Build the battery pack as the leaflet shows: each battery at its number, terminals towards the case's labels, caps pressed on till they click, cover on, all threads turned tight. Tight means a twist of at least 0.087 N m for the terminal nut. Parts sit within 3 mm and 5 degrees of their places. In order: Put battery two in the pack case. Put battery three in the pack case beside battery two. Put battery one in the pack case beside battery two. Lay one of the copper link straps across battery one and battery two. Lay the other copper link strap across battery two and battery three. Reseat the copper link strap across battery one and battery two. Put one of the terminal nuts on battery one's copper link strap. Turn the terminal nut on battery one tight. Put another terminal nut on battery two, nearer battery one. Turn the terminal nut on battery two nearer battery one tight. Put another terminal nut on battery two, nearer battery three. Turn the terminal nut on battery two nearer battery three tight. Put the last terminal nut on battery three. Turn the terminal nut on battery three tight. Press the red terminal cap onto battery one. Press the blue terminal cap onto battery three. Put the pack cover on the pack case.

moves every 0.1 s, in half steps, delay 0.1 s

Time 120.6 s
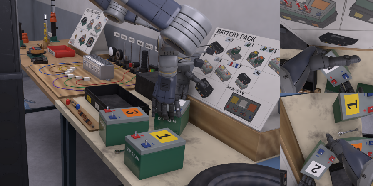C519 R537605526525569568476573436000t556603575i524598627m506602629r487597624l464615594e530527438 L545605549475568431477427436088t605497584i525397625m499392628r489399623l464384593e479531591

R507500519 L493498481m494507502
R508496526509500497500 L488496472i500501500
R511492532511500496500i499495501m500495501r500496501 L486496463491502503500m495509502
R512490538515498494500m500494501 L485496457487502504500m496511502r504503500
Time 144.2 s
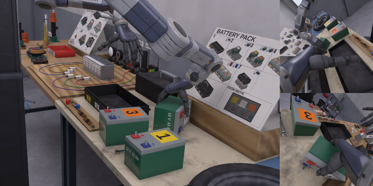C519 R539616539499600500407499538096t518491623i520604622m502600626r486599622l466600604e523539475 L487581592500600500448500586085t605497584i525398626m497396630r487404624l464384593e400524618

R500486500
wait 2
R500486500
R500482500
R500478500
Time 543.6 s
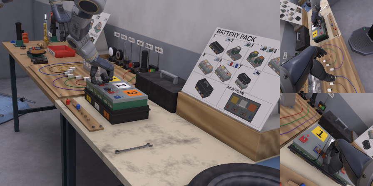C519 R466609580500600500582500557005t518531607i519558609m506543573r490540565l479539559e466513503 L401571657481597518430474566085t515503624i521403625m504403625r488402622l473406607e320533666

R500502500500502500500t503524485i505479484m500500497r500500497l501500497
R500504500500508500500m500500497
R500504500500518500500m500500497r500500497
R500504500500530500500m500500497r500500497l500500498
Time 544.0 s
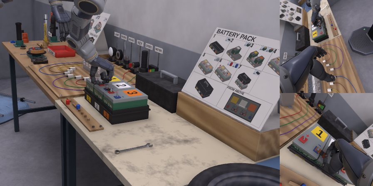C519 R466609581500600500585500553004t517532607i518558609m506544569r490540561l480539555e466515504 L401571656481597518430474566085t515503624i521403625m504403625r488402622l473406607e320533666

R498504498500538500500e496528522
R498504498500540500500m500500497r500501497l500501498
R496506499500542500500t504519488i504481487m500500497
R496506499500542500500e493530531
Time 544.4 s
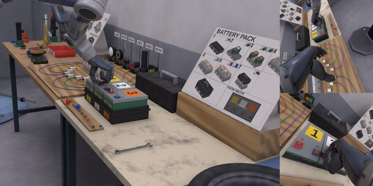C519 R466609581500600500595500531000t517536605i519556607m506544566r491540558l479539553e465520508 L401571657481597518430474566085t515503624i521403625m504403625r488402622l473406607e320533666

R496504499500542500500m500501498r499501499l500501499
R496506499500544500500
R496506499500544500500
R496506499500542500500r500501499l500501499e489526533
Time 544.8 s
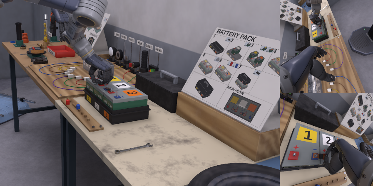C519 R466609580500600500600500499000t516536605i519556607m506544563r490542557l479541551e464526513 L401571656481597518430474566085t515503624i521403625m504403625r488402622l473406607e320533666

R496506499500542500500
R496506499500542500500
R496506499500536502500
hold
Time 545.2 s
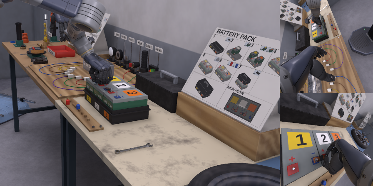C519 R466609580501600500595500469000t516536606i519556608m506545563r490542556l478542551e461531519 L401571657481597518430474566085t515503624i521403625m504403625r488402622l473406607e320533666

hold
R496506499500502500500t503516491i503484489r500501500
Rt501506497i501493497
Rt500499500i500501500r500499500
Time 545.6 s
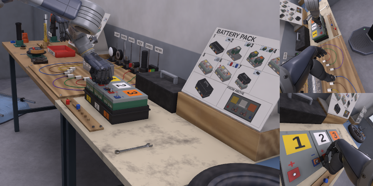C519 R466609580500600500592500461000t516536606i519556608m506545563r490542556l478542551e460533520 L401571657481597518430474566085t515503624i521403625m504403625r488402622l473406607e320533666

Rt500498500i500502500r500499500
Rt500496501i500503500
Rt500495501i499504500
hold
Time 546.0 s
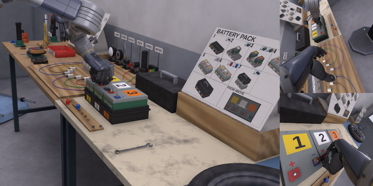C519 R466609580500600500592500461000t516536605i519558607m506545563r490542556l478542551e460533520 L401571657481597518430474566085t515503624i521403625m504403625r488402622l473406607e320533666

Rt500495501
Rt501495502i500502501
R496498499t501495502i500502501
R496494499500494500500t501495502e506486501
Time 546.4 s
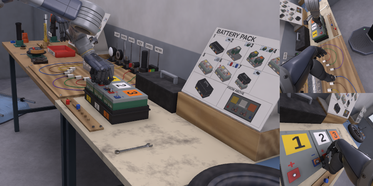C519 R466609580500600500592500460004t515533604i518561607m506545563r490542556l478542551e460533520 L401571657481597518430474566085t515503624i521403625m504403625r488402622l473406607e320533666

R498494502500464500500t501495502e513474484
R500498502500432500500m500500501l500500501
R500500498500418500500t501502500m500499505r500498502l500500503e519456446
R501500496502414500500t501503499r500498503e519442446
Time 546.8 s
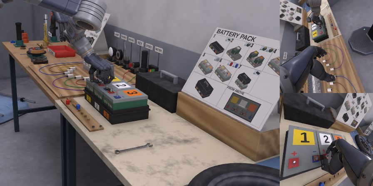C519 R466609581500600500600500494010t517529606i518562608m506545563r490542556l478542551e463528516 L401571657481597518430474566085t515503624i521403625m504403625r488402622l473406607e320533666

R501500496502414500500t500503500m500499504
R500500498500414500500t500501500m500500505r500501504l501498503e510442451
R500500500500414500500m500500505r500500504l500499503
R500500500502418500500m500500505l500499503e501458458
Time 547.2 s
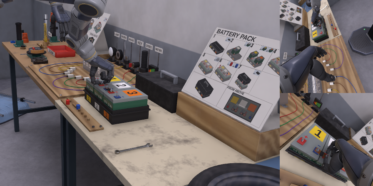C519 R466609581500600499583500556006t517532606i518562608m506543570r490540560l479540555e466516505 L401571656481597518430474566085t515503624i521403625m504403625r488402622l473406607e320533666

R500498498502446500500m500500502r500499503e499476469
Rm500500501l500500502
Rm500500501r500500502
Rr500501502l501499502
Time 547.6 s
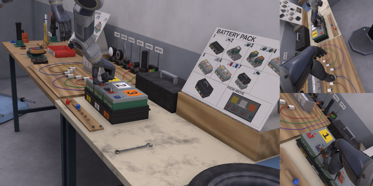C519 R466609581500600500561500580006t517532606i518562608m506543573r490540564l478540557e466510499 L401571656481597518430474566085t515503624i521403625m504403625r488402622l473406607e320533666

R500500500500500500500t501500500l501499502
Rl500499501
R498498498t500505500i500495500l500500501
hold
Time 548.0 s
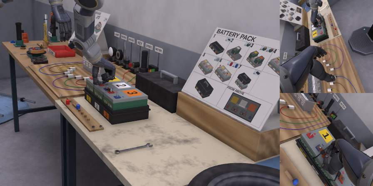C519 R466609581500600500561500580006t518532606i518562608m506543574r490540566l479539559e466510499 L401571657481597518430474566085t515503624i521403625m504403625r488402622l473406607e320533666

Rt500504500i500495500
Rt500498500i500499499
Rt501503498i501494497r500500499l500500499
Rt502510494i503488492m500500497r500500497l500500497
Rt502518489i504482487l501500497
Rt502520488i504480486m500500497r500500497
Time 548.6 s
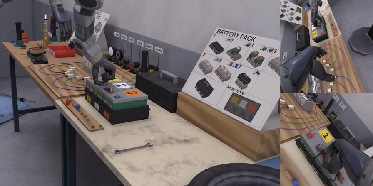C519 R467609581500600500561500579002t518535606i518559608m506543573r490541565l478539559e466510499 L401571657481597518430474566085t515503624i521403625m504403625r488402622l473406607e320533666

Rt502520487i504478485m500500497r500500497l501501498
Rt502520487m500500497l500500498
Rm500500497r499500497l500500498
Ri505479485m500500497r499500497l500500498
